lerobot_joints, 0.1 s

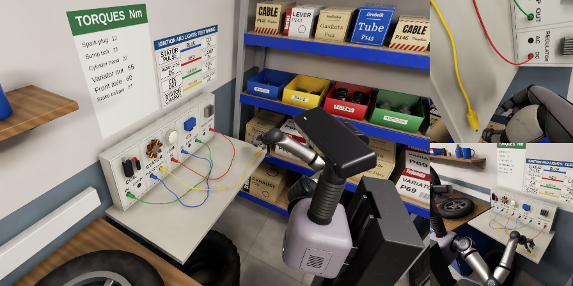R joints 116 127 89 124 -128 -82 -2, 265 -560 52, -18 -53 -83, 95 -32 0, 15, tips 13 20 105, 12 59 106, 5 37 62, -8 34 55. Torso joints 658. Base. Camera 234 553 810, 20 -80 -56, -97 -25 1
{"j1.pos": 115.7, "j2.pos": 127.0, "j3.pos": 89.5, "j4.pos": 123.9, "j5.pos": -128.3, "j6.pos": -82.1, "j7.pos": -2.4, "grip.pos": 19, "thumb_x.pos": 13.1, "thumb_y.pos": 20.0, "thumb_z.pos": 104.7, "index_x.pos": 12.5, "index_y.pos": 58.6, "index_z.pos": 105.7, "middle_x.pos": 4.9, "middle_y.pos": 36.6, "middle_z.pos": 62.0, "ring_x.pos": -8.1, "ring_y.pos": 33.9, "ring_z.pos": 55.0, "t1.pos": 658.4, "forward.pos": 0.0, "left.pos": 0.0, "turn_left.pos": 0.0}

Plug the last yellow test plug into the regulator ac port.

{"j1.pos": 115.6, "j2.pos": 127.2, "j3.pos": 89.1, "j4.pos": 123.9, "j5.pos": -128.5, "j6.pos": -81.7, "j7.pos": -2.4, "grip.pos": 19, "thumb_x.pos": 13.3, "thumb_y.pos": 19.5, "thumb_z.pos": 104.7, "index_x.pos": 12.8, "index_y.pos": 57.5, "index_z.pos": 105.7, "middle_x.pos": 4.8, "middle_y.pos": 36.8, "middle_z.pos": 62.1, "ring_x.pos": -8.1, "ring_y.pos": 34.1, "ring_z.pos": 54.9, "t1.pos": 658.4, "forward.pos": 0.0, "left.pos": 0.0, "turn_left.pos": 0.0}
